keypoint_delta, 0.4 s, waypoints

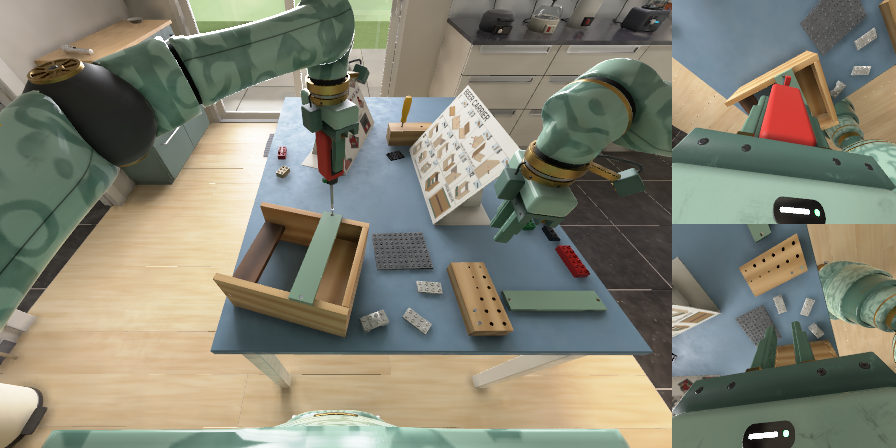R 285 339 273, 0 100 0, -19 0 -98, 22. L -11 305 427, 1 100 0, 57 0 -82, 42. Base. Head 0 50. Camera 632, 0 77 64, 100 0 0

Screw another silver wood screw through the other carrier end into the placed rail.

R500500501 L501512502493500507505499490 B500500500
